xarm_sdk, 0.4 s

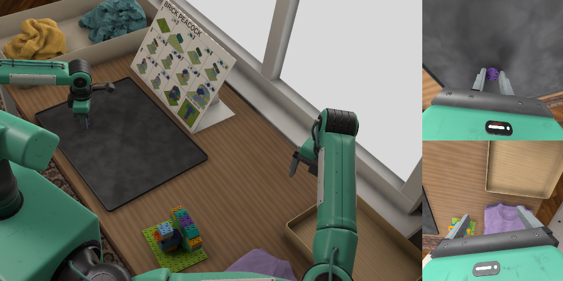R 623 -416 279, -1 0 -100, 0 -100 0, 110. L 578 365 18, 0 0 -100, -76 -65 0, 30. Camera -204 -578 1225, 60 34 -73, 58 -81 10
right.set_servo_cartesian([623.4, -416.0, 278.7, -180.0, 0.3, 0.0])
right.set_gripper_position(850)
left.set_servo_cartesian([577.7, 365.0, 18.1, -179.9, 0.3, -49.8])
left.set_gripper_position(235)

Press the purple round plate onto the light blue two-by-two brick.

right.set_servo_cartesian([623.4, -415.8, 278.8, -180.0, 0.3, 0.0])
left.set_servo_cartesian([570.8, 346.8, 37.3, -179.8, 0.1, -49.5])
left.set_gripper_position(0)
